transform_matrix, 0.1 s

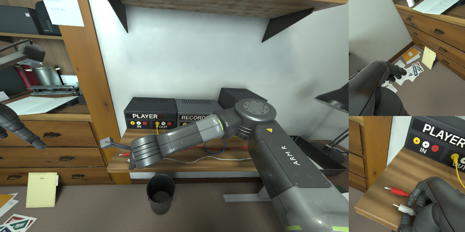R 506 3 -4, 9 34 -94, 96 -27 0, 5, tips 18 32 106, 18 62 108, 6 43 74, -10 40 66, -21 39 60. L 468 226 204, 15 -9 -98, -50 -86 0, 96, tips 15 12 123, 21 -106 124, 4 -106 125, -13 -107 122, -28 -104 102. Base. Head -20 22. Camera 167 -31 407, 80 -32 -51, -33 -94 6
right matrix: 0.253 0.963 0.092 0.506 0.903 -0.269 0.335 0.003 0.348 -0.002 -0.938 -0.004; gripper: 0.005; thumb: 0.018 0.032 0.106; index: 0.018 0.062 0.108; middle: 0.006 0.043 0.074; ring: -0.010 0.040 0.066; little: -0.021 0.039 0.060
left matrix: 0.851 -0.503 0.151 0.468 -0.494 -0.865 -0.090 0.226 0.176 0.002 -0.984 0.204; gripper: 0.096; thumb: 0.015 0.012 0.123; index: 0.021 -0.106 0.124; middle: 0.004 -0.106 0.125; ring: -0.013 -0.107 0.122; little: -0.028 -0.104 0.102
base: 0.000 0.000 0.000
head: -0.346 0.383

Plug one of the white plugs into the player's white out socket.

right matrix: 0.253 0.963 0.090 0.506 0.903 -0.269 0.335 0.003 0.347 -0.003 -0.938 -0.006; middle: 0.006 0.044 0.074
left matrix: 0.851 -0.502 0.151 0.468 -0.494 -0.865 -0.090 0.226 0.176 0.002 -0.984 0.204
